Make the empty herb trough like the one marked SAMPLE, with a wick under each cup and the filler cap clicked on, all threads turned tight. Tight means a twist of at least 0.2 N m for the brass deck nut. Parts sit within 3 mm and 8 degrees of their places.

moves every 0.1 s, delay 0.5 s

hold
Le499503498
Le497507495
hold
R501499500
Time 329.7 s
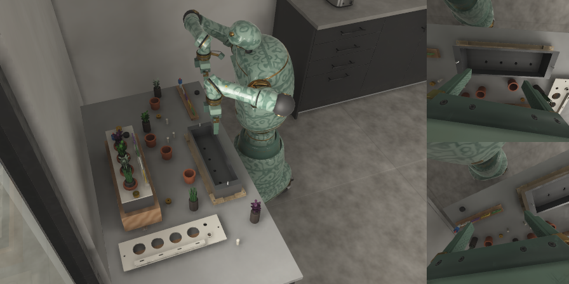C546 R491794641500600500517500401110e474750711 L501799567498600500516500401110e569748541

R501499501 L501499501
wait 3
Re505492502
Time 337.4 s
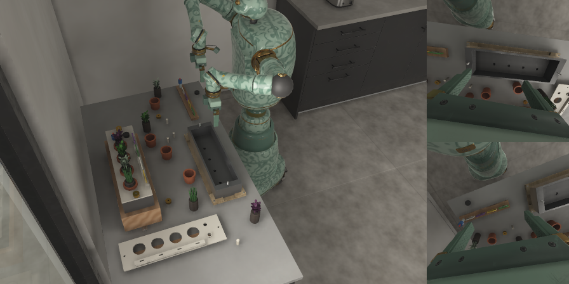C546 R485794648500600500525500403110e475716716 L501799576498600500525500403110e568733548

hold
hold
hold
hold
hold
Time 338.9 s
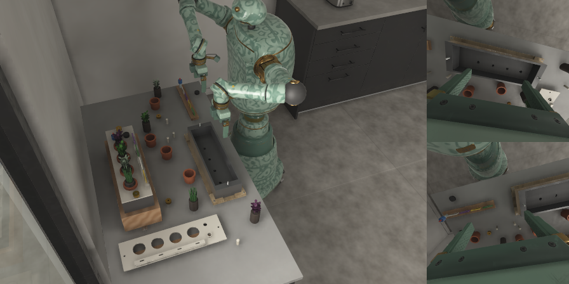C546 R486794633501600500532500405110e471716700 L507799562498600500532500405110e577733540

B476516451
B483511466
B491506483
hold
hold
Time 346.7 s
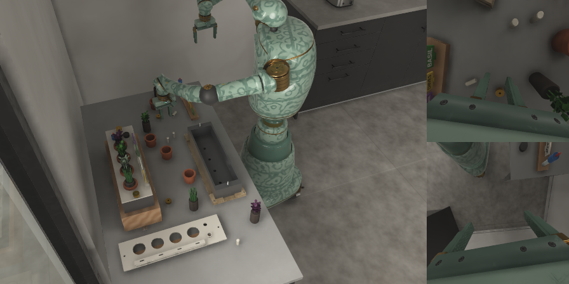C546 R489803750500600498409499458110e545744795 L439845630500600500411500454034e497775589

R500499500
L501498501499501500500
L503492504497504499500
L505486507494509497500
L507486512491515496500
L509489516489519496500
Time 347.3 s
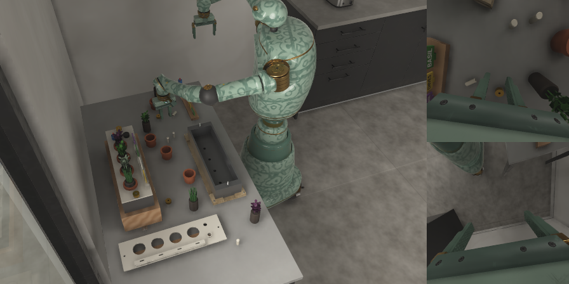C546 R488804759500600500405500468110e550750798 L439845630500600500411500454034e497775588

L509492518488521497500
L509495518489522498500
L508498518488522499500
L507499517486521499500
L507500515484519500500e502498531
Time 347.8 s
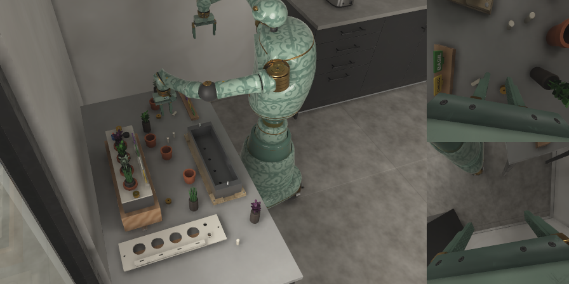C546 R488804759500600500405500468110e550749798 L441841633503600492406500466034e496773593

L506501513483517502500
L504501511482516504500
L503503510481515505500
L502506510480513506500
L502510509481511507500
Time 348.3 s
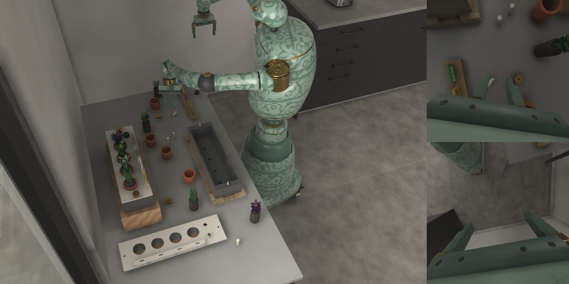C546 R488804759500600500405500468110e550749798 L445839642498595469400500505034e495772608

L502514505488507505500
L501517502
L500512500
hold
L501500500
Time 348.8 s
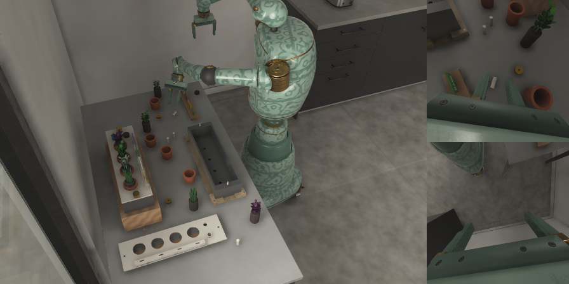C546 R488804759500600500405500468110e550749798 L447841648479578442406500534034e498774624

hold
R501500499500501500500 L501501499
L502507498500501500500
L503514497
R500499500 L502515497
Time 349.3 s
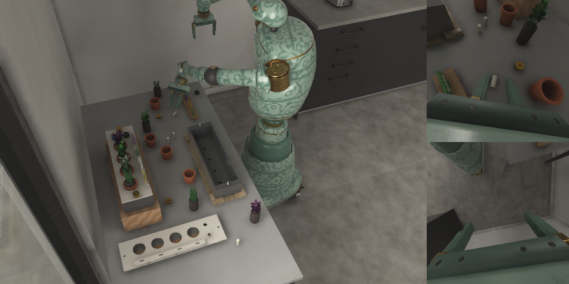C546 R488804759500600500405500468110e550749798 L448847650472571435408500540034e502780631

L501514499
L501510500
L501507501
hold
hold
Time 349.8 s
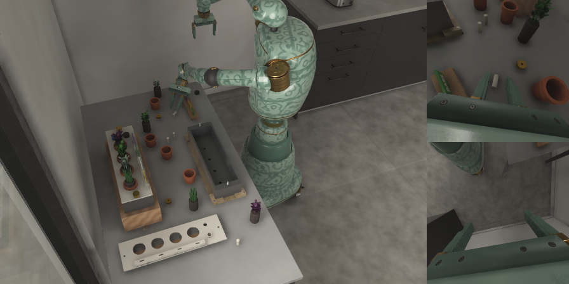C546 R488804759500600500405500469110e550749798 L448850649472571435409500541034e502782630

hold
L500500499500500501466
hold
L500500500500500500500
L501499500
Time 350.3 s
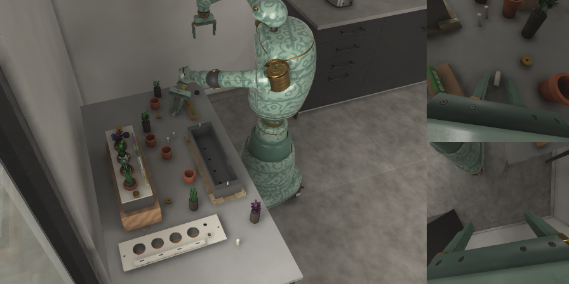C546 R488804759500600500405500469110e550749798 L449855649472571435409500540034e504786632

L501499500
hold
hold
hold
L501490500501500499500
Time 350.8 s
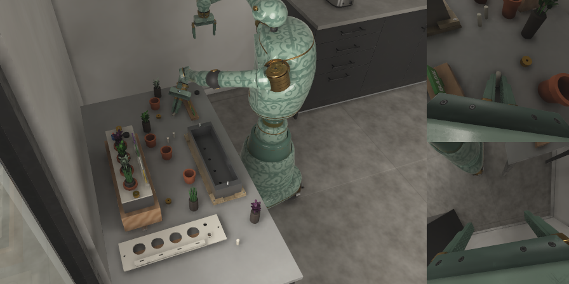C546 R488804759500600500405500469110e550749798 L448855649471571435409500540011e504786632

L500481499504500498500
L499483498511500495500
L500492498519499491500e485480464
L500496498523499489500
L500498499524500489500
L500500500524500490500
